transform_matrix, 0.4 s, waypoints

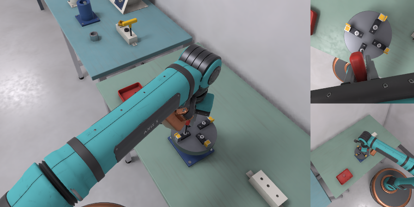R 515 95 199, 0 0 -100, 61 -79 0, 17. Camera 209 -169 779, 35 51 -78, 82 -57 0
matrix: 0.790 0.614 -0.005 0.515 0.614 -0.790 -0.001 0.095 -0.004 -0.002 -1.000 0.199; gripper: 0.017

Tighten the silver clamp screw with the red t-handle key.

matrix: -0.059 0.998 -0.007 0.514 0.998 0.059 -0.005 0.095 -0.005 -0.007 -1.000 0.202; gripper: 0.000
